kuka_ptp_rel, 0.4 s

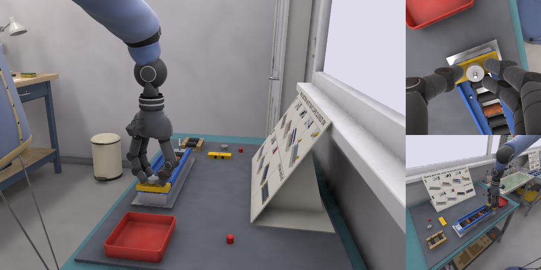R joints 120 39 -120 128 -68 12 33, 604 -179 92, 0 0 -100, -79 61 0, 28, tips 0 -26 177, 15 25 178, -15 25 178. Torso joints 582. Base. Camera 665 -941 442, 8 95 -30, 100 -8 1

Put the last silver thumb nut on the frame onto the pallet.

PTP_REL {A1 -0.06, A2 0.23, A3 0.05, A4 0.04, A5 0.12, A6 -0.07, A7 -0.30}
GRIP(21.2)
SET_thumb({thumb_x 0.0, thumb_y 5.0, thumb_z 0.1})
SET_index({index_x 0.0, index_y -4.4, index_z 0.2})
SET_middle({middle_x 0.0, middle_y -4.1, middle_z 0.0})
